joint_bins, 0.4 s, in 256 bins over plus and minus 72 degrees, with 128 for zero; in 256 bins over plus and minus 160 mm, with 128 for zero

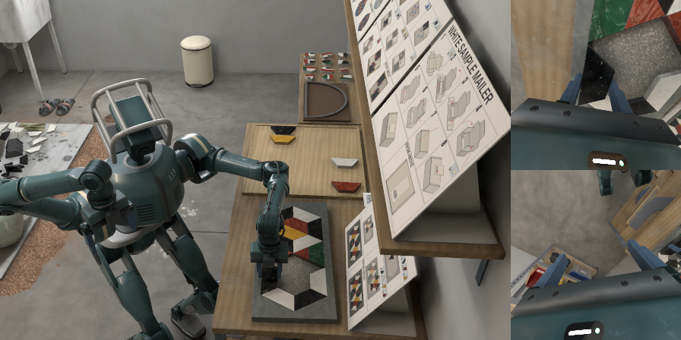R joints -6 137 44 96 -36 108 -142, 320 -266 1161, 0 0 -100, 0 100 0, 110. L joints 94 21 -82 74 91 -101 6, 537 98 894, -1 1 -100, 73 68 0, 48. Torso joints 251. Base. Camera 1299 -648 2130, -58 53 -61, 69 72 -3

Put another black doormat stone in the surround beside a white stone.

128 128 128 128 128 128 128 255 127 128 128 129 127 129 128 90 128 128 128 128
